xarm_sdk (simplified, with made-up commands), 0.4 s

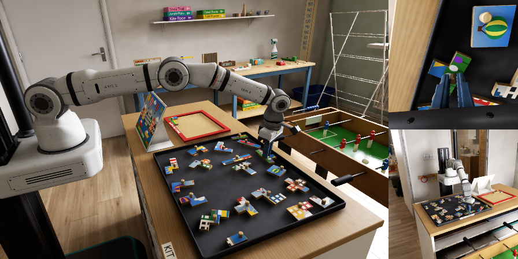R 772 -186 32, -5 10 -99, -89 -45 0, 11. Base. Camera 235 -861 536, 30 85 -42, 93 -36 -5
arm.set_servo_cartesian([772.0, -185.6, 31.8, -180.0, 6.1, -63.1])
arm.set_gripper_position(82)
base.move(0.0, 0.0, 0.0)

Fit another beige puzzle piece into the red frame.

arm.set_servo_cartesian([772.3, -185.6, 40.4, -180.0, 6.1, -63.1])
arm.set_gripper_position(2)
